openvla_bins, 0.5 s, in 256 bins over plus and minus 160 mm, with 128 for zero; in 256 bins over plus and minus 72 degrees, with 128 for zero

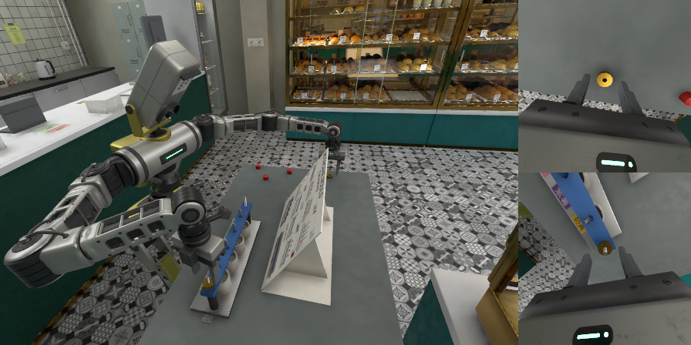R -130 244 630, 6 85 52, 87 21 -44, 49. L 331 -5 1209, 5 85 52, -96 -10 26, 52. Base. Camera 1529, -6 -85 -52

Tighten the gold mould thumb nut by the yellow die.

128 128 128 128 128 128 114 129 141 137 128 128 128 120 128 128 128
